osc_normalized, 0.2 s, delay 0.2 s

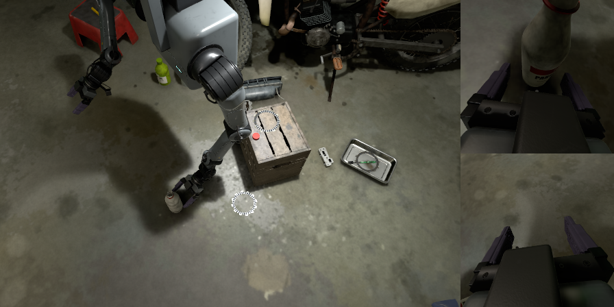R 455 -332 440, 81 -14 -58, -17 -98 0, 94. L 281 195 87, 82 0 -57, 0 -100 0, 94. Base. Camera 380 757 1613, -26 -36 -90, -81 59 0

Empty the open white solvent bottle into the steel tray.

[0.000, 0.000, 0.000, 0.000, 0.000, 0.000, -1.00, 0.080, 0.000, -0.008, 0.001, 0.007, 0.000, -0.99, 0.000, 0.000, 0.000]
